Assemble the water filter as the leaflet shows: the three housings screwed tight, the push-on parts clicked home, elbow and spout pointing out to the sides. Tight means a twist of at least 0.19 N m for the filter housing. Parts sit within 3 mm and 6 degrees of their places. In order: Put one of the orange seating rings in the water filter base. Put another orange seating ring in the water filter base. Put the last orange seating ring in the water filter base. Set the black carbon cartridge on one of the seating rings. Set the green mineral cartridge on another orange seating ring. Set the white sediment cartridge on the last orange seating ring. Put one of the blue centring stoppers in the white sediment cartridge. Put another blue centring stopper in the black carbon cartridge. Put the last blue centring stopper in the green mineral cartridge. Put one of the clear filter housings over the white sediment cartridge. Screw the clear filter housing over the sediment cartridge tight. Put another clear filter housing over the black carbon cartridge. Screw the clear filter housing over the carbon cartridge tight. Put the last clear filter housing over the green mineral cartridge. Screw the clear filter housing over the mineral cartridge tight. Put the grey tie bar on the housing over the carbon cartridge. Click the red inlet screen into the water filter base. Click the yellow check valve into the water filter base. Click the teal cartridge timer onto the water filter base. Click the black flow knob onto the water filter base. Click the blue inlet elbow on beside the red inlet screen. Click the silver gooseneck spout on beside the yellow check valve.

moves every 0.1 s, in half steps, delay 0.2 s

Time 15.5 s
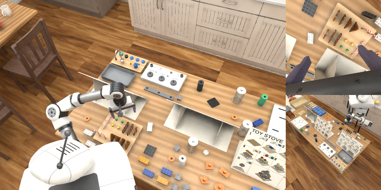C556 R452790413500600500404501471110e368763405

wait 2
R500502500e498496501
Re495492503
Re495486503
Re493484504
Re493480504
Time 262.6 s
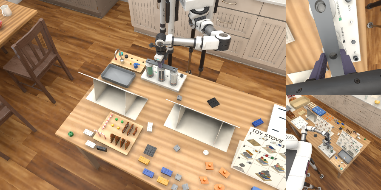C556 R510813518500600500546500589032e599756509

R502520501
R500510500
hold
hold
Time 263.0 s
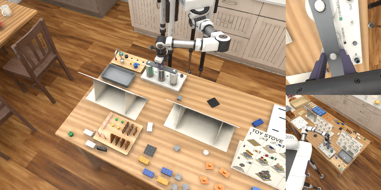C556 R510816518500600500546500589032e599758509

R500506500500500500515
hold
hold
hold
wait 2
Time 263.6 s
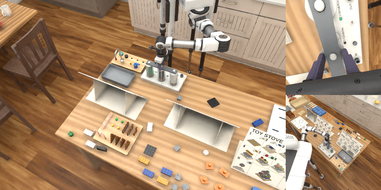C556 R510817518500600500546500589047e599758509

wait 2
R498478499
R493454502500500500485
R474434517500506500500
R450432533500514500500
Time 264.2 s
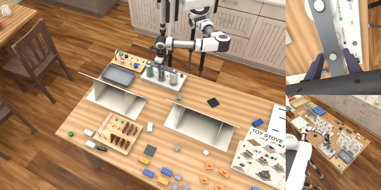C556 R510815518500600500546500589047e599758509

R425450548500520500500
R409476558500522500500
R403494565500524500500
R401498564500526500500
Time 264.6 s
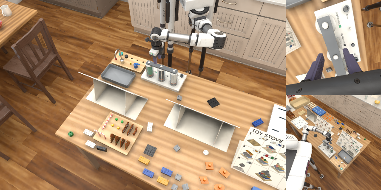C556 R500803524500600500554500584037e589751509

R401498564500526500500
R401500564499524502500
R401500564499524502500
R402500562499526502500
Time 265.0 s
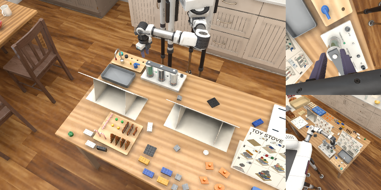C556 R477802538501600500569499572031e559750510

R401500564502526501500
R401500564502526501500
R401500564499524502500
R402500562499524502500
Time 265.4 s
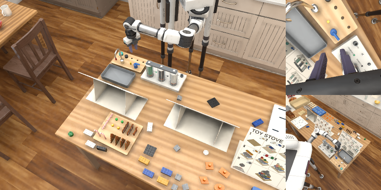C556 R459802550501600500580499560031e542751516

R402500562499526502500
R402504562499526502500
R407522559499524502500
R417546552501520502500
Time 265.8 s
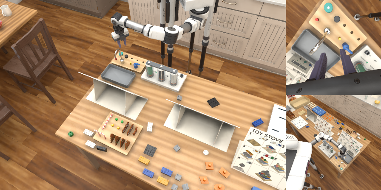C556 R436802565501600500590499543031e516754532

R441578534499514502500
R468602517499508502500
R488612505
R498610499
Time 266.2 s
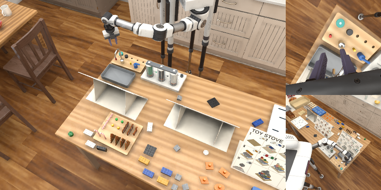C556 R422814574501600500595499531031e505762542

R501590498
R500566500
R498534499
hold
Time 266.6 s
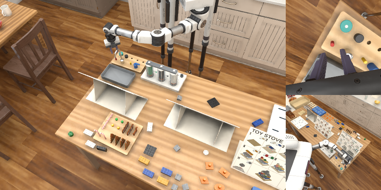C556 R421834575500600500595500530031e504771541

R500500500
hold
R500502500
R498514499
R496528501
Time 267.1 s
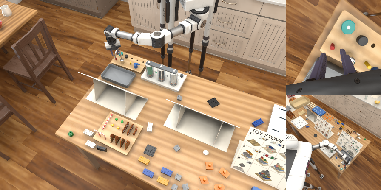C556 R421837575500600500595500530031e504772541

R496536501
R498538501
R500534500
R500524500
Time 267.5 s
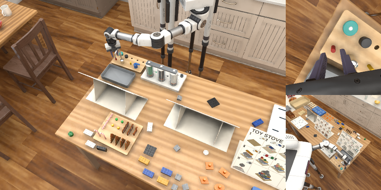C556 R420843575500600500595500530031e504776541

R500512500
hold
hold
R500500500500500500469
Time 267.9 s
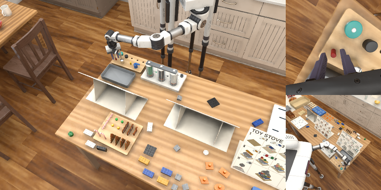C556 R420847575500600500595500530031e503777541

hold
hold
hold
hold
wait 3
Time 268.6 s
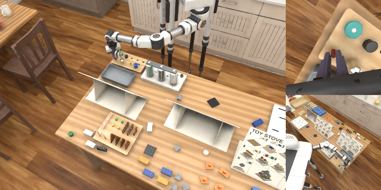C556 R420847575500600500595500530012e503777541

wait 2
R500480506
R504458514500502500500
R519436520500506500500
R540426520500508500500
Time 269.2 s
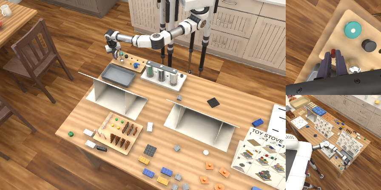C556 R420843576500600500596500530011e503775541

R565426507501510498500
R583434490501510498500
R595448470501510498500
R599458463501510498500
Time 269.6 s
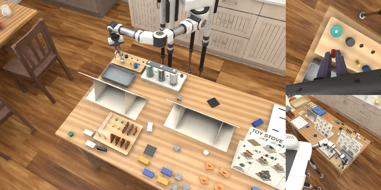C556 R432828578499600500597501523011e511766534

R599466457501510498500
R600472453501510498500
R601478449501510498500
R601482449501510498500
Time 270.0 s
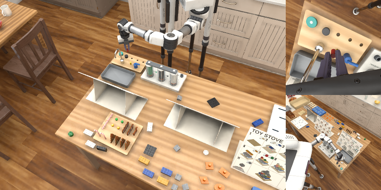C556 R452820569499600500599501516011e528761520

R600486447501510498500
R600488447501510498500
R600492445501510498500
R600494445501510498500
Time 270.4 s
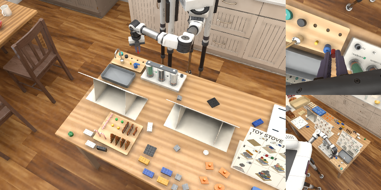C556 R470817560499600500600501510011e544759512

R600498445501510498500
R600502445501510498500
R600506445501510498500
R599508444501510498500
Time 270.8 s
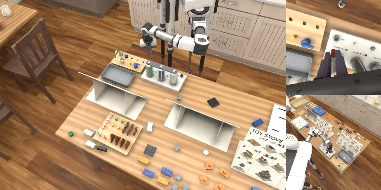C556 R491816549499600500600501503011e567759506

R598512446501510498500
R597516448501510498500
R599522449501510498500e620536526
R597528450498510499500e619540534
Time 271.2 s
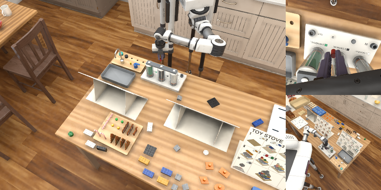C556 R514819537500600501600500494011e599765507

R596536452498510499500
R595542456501510498500
R589550462501510498500
R578556469500508500500
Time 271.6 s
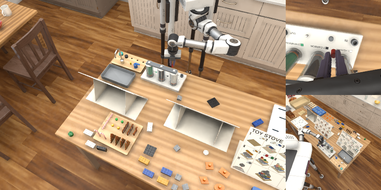C556 R534826527500600500599500487011e623773516

R556556480500506500500
R533546489
R514528496
hold
